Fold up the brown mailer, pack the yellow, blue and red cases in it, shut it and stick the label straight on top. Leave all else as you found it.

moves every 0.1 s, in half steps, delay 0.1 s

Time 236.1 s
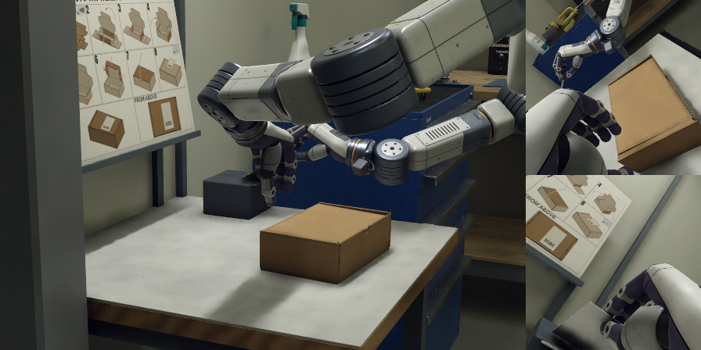C512 R511578686419547535457412519000t516544623i521554625m505553625r488546620l472550609e636553693 L505576585508598519460521411037t515479625i521428625m504427625r487427622l473425609e527522485

R533464439500502502500e518504495
R531484413500504500500
R530494397
R531502385500504500500
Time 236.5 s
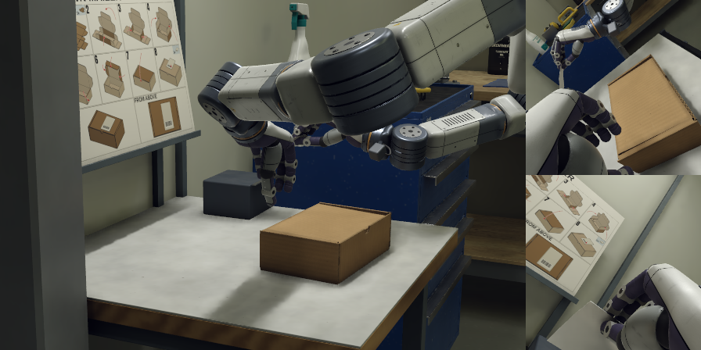C512 R517572673420547536457412519000t516544623i521554625m505553625r488547620l472550609e639556690 L505576585508598519460521411037t515479625i521428625m504427625r487427622l473425609e527522485

R531500385500504502500
R529502387500506500500
R529502387e494542428
R529502385500504500500e492538426
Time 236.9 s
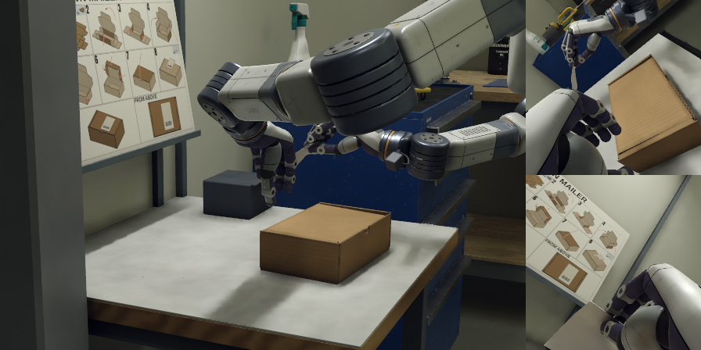C512 R523572654420547538458412520000t516544623i521554625m505553625r488547620l472550609e639563680 L505576585508598519460521411037t515479625i521428625m504427625r487427622l473425609e527522485

R531502385500504500500e493536422
R531502385500504500500e495534414
R531502385500504500500e495530412
R529502387500504500500t503524488i498483492m500490495r500499500e495524412
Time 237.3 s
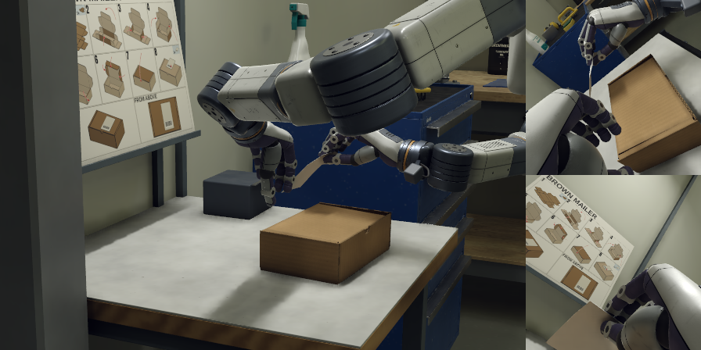C512 R529572629422547541458412522000t516544623i521554625m505553625r488547620l472550609e637572660 L505576585508598519460521411037t515479625i521428625m504427625r487427622l473425609e527522485

R527502393500504500500e485516421
R518502430e486508453
R507500469e489502483
R500500498500500500500
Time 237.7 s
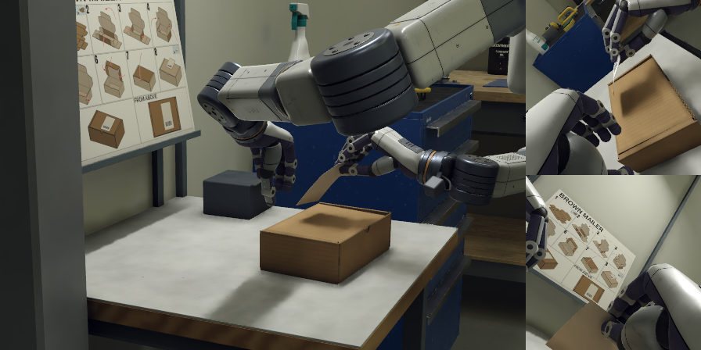C512 R534572612423547543459412523000t515544623i519554625m504553625r488546620l472550609e636574650 L505576584508598519460521411037t515479625i521428625m504427625r487427622l473425609e527522485

hold
R500500502
R494504502
R481506510
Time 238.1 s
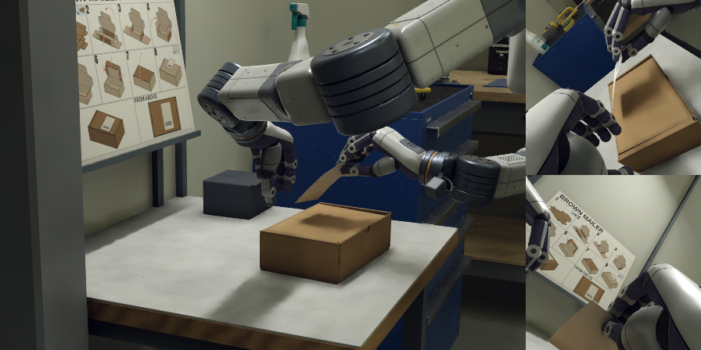C512 R534572612423547543459412523000t515544623i519554625m504552625r488546620l472550609e635574650 L505576585508598519460521411037t515479625i521428625m504427625r487427622l473425609e527522485

R467510519
R464510521
R471508516
R483504509
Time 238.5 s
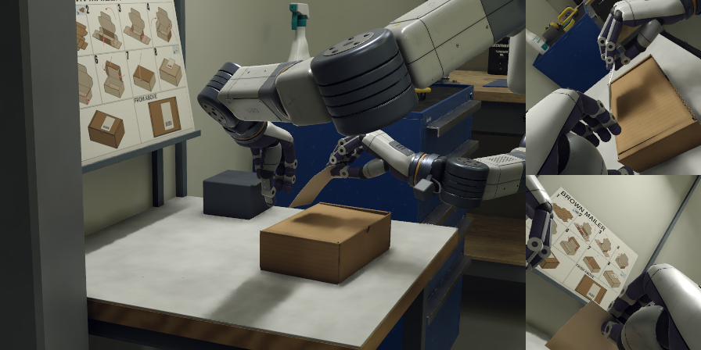C512 R529574614423547543459412523000t515544623i519554625m504552625r488546620l472550609e633574651 L505576585508598519460521411037t515479625i521428625m504427625r487427622l473425609e527522485

R496506502
R506514498t503523489i501482491m501491495r500499500
R513524493
R517528491
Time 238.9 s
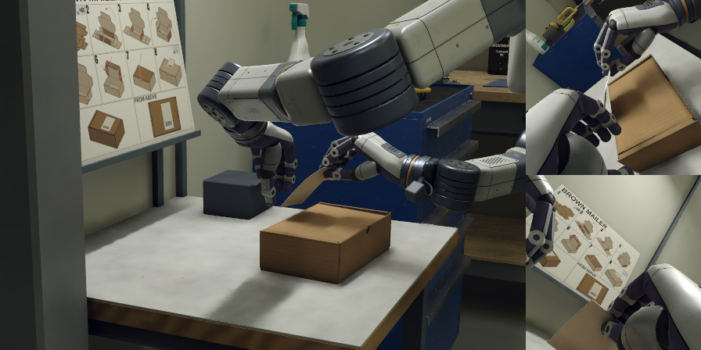C512 R527575615423547543459412523000t515544623i519554625m504553625r488546620l472550609e632574651 L505576585508598519460521411037t515479625i521428625m504427625r487427622l473425609e527522485

R519528488
R521528488e506500498
R521528488
R519530490
